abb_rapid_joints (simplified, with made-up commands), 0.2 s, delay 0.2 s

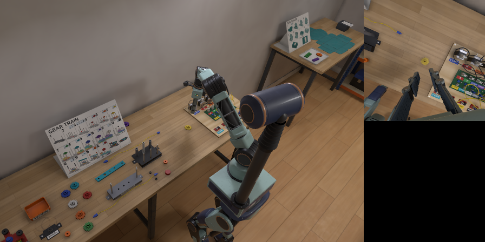R joints -15 42 -46 94 37 59 -84, 545 -138 188, 3 4 -100, 66 -75 -1, 32. Torso joints 394. Base. Camera -335 851 1384, 49 -51 -71, -64 -76 9
MoveAbsJ [-15.4,41.7,-45.8,93.6,36.9,59.4,-83.6], v10, fine, tool0;
g_MoveTo 32.0;
Set_torso [394.0];
Set_base [0.0,0.0,0.0];

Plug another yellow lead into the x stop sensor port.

MoveAbsJ [-18.5,43.7,-45.7,91.2,33.7,60.7,-81.6], v150, fine, tool0;
Set_base [0.2,0.2,0.0];
